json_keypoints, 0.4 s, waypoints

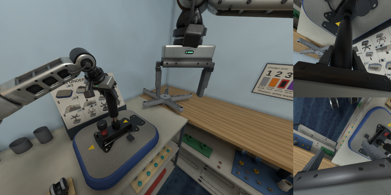R 396 -83 431, 0 0 -100, 0 100 0, 110. L 565 195 331, 49 -12 -87, 23 97 0, 50. Base. Head 2 27. Camera 132 3 547, 89 3 -46, 3 -100 0
{"right": {"points": [395.6, -83.5, 551.3, 395.5, -148.5, 431.3, 395.5, -18.5, 431.3]}, "left": {"points": [506.3, 208.9, 434.6, 572.7, 228.9, 330.7, 556.6, 161.2, 330.7]}, "base": [0.0, 0.0, 0.000], "head": [0.031, 0.474]}

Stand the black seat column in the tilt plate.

{"right": {"points": [395.1, -83.6, 551.5, 395.1, -148.6, 431.5, 395.1, -18.6, 431.5]}, "left": {"points": [500.2, 209.7, 441.7, 568.8, 238.9, 337.7, 548.3, 152.7, 337.7]}}
